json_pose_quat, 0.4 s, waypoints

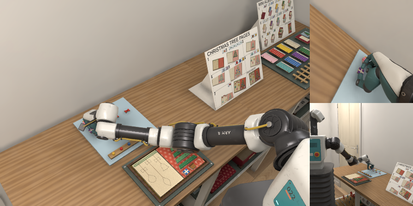R 519 -608 9, 0 0 -100, 52 -86 0, 7, tips 18 31 107, 18 61 108, 7 43 67, -10 40 59, -21 39 54. Base. Camera 488 211 1008, -20 -68 -71, -98 19 9
{"arm": {"position": [0.519, -0.608, 0.009], "rotation": [0.000, 0.963, 0.268, 0.001], "gripper": 0.007, "thumb": [0.018, 0.031, 0.107], "index": [0.018, 0.061, 0.108], "middle": [0.007, 0.043, 0.067], "ring": [-0.010, 0.040, 0.059], "little": [-0.021, 0.039, 0.054]}, "base": [0.000, 0.000, 0.000]}

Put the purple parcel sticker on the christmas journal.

{"arm": {"position": [0.519, -0.609, 0.024], "gripper": 0.000, "thumb": [0.018, 0.036, 0.104], "index": [0.019, 0.054, 0.105], "middle": [0.007, 0.044, 0.063], "ring": [-0.011, 0.042, 0.057], "little": [-0.021, 0.040, 0.052]}}
